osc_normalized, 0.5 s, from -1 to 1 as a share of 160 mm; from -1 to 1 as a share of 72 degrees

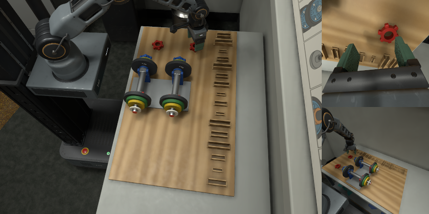R 572 215 105, -1 0 -100, -42 91 0, 74. Base. Camera 575 -585 1006, -12 45 -89, 99 12 -7

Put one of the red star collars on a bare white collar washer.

[0.014, 0.194, -0.270, -0.001, 0.002, 0.094, -0.58, 0.000, 0.000, 0.000]
